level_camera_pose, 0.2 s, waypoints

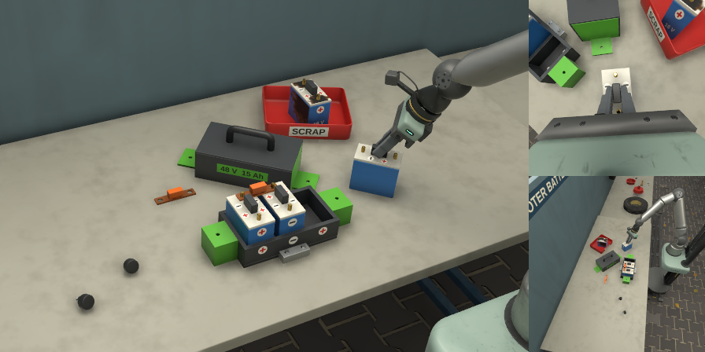R 304 976 1321, -47 87 13, 27 0 96, 14. Camera 1918, 4 63 78, 100 -6 0
R576744580453587513527500596014

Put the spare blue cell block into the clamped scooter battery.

R576743580453587514528500596000
